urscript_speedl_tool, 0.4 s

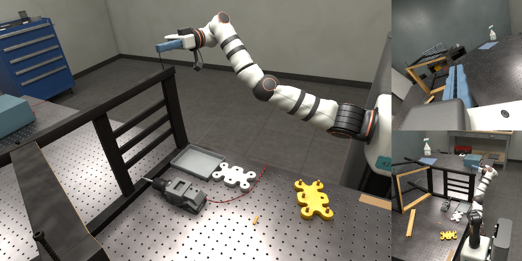R -131 233 808, -79 -5 -61, -61 15 77, 3. Camera 627, -5 56 82, 100 10 0

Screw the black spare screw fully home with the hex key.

speedl(in_tool([-0.006, -0.001, 0.000, -0.07, 0.01, 0.00]), a=5)
rq_move(255)
